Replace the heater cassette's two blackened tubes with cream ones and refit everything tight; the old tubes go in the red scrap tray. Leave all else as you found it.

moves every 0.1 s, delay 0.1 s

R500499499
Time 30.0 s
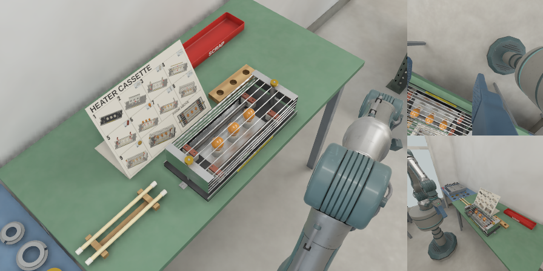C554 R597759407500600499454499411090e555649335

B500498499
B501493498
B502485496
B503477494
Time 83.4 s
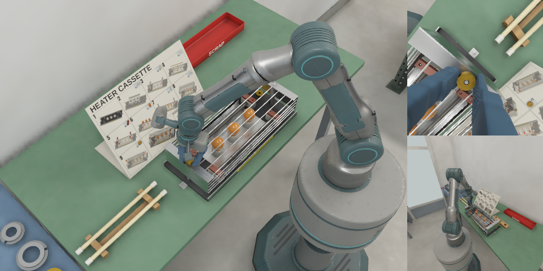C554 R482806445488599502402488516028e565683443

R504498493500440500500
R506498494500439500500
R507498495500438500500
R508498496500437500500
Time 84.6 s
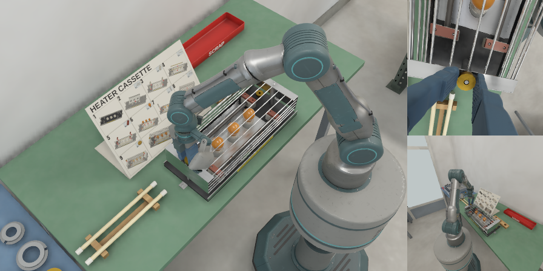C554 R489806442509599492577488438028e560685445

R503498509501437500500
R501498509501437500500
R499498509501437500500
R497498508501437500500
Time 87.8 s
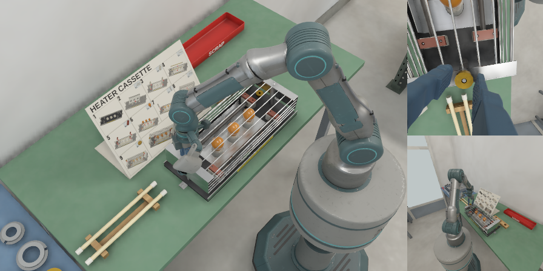C554 R487805440504599488528488405038e562684444

R491499501500562500500
R491498504500563500500
R492498505500563501500
R494499507500562501500
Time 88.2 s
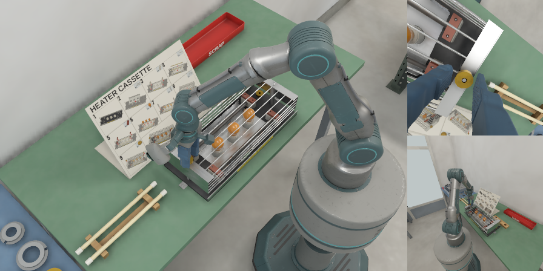C554 R483805441494599490444488418038e563683445

R496499508500562501500
R497498510500563501500
R500498510500563501500
R502498511500563500500
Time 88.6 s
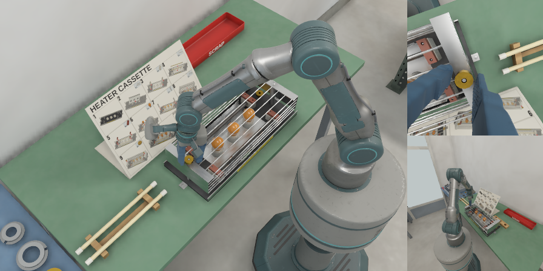C554 R481805444488599498401488491038e565683444

R504498510500562500500
R506499510500563500500
R509500507501563500500
R510501505500559499481
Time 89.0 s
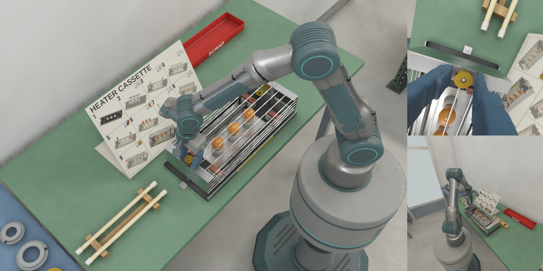C554 R482805448491599508431488571038e564683443

R507500500500538500500
R504500498500511500500
R499499497501478500500
R496499496500453500500
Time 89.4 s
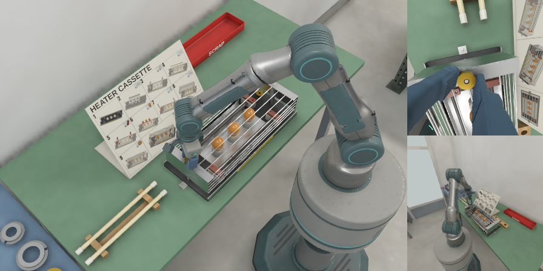C554 R485805448495599511464488592028e563683442

R496499494500439500500
R497499493500437500500
R499499492501439500500
R500499492500440500500
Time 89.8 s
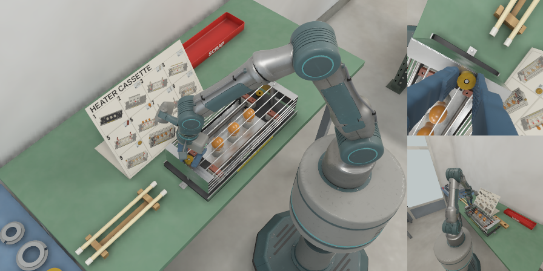C554 R482805446489599504408488536028e565682443

R502499492500439500500
R504499492500438500500
R506499493500437500500
R507499494500437500500
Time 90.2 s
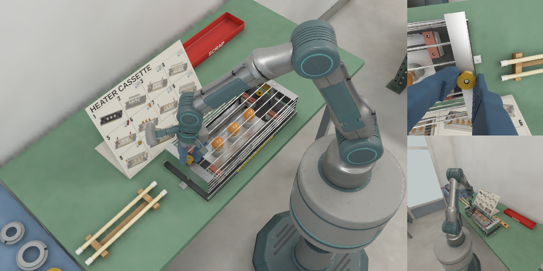C554 R482805443489599494413488453028e565682444

R509499495500437500500
R509499497500437500500
R510499499500437500500
R510499501501438500500
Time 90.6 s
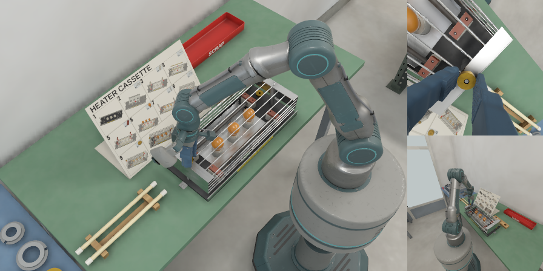C554 R485805441498599488482487403028e563683445

R510499503501438500500
R509499504501437500500
R508499506501437500500
R507499507501437500500
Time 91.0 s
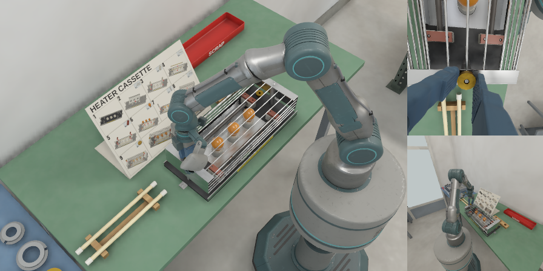C554 R489805442509599491572488432028e560685445

R505499508501437500500
R503499509501437500500
R501499509501438500500
R499499509501438500500
